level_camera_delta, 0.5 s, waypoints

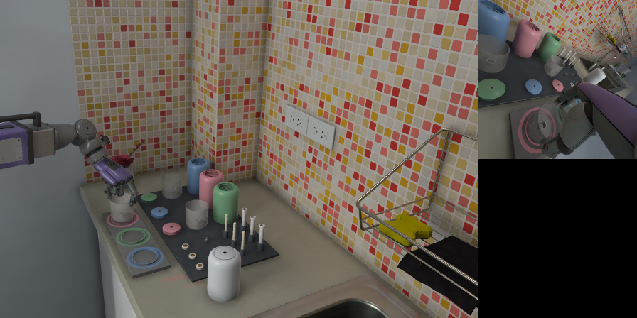R -326 661 1177, 0 100 2, 94 0 -35, 64, tips 15 5 123, 24 84 123, 6 85 123, -8 28 65, -17 31 57. Base. Camera 746, 2 40 92, 100 -5 0

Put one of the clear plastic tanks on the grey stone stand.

R500505499500500500503t500499500i500501500m500501500r499500500l499500500 B499500500
